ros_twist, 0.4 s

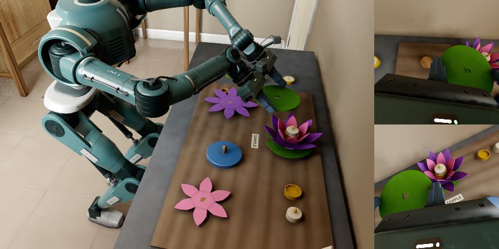R 659 -123 861, 73 -21 -65, -26 -97 2, 0. L 695 34 862, 75 -16 -64, -22 -98 -2, 0. Base. Camera 581 -957 1472, -17 74 -65, 97 22 -1

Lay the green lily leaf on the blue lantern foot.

right_twist: {linear: {x: -0.117, y: -0.168, z: 0.000}, angular: {x: 0.00, y: 0.00, z: 0.00}}
right_gripper: {position: 0.000}
left_twist: {linear: {x: -0.113, y: -0.166, z: -0.001}, angular: {x: 0.00, y: 0.00, z: 0.00}}
left_gripper: {position: 0.000}
cmd_vel: {linear: {x: 0.000, y: 0.000}, angular: {z: 0.000}}
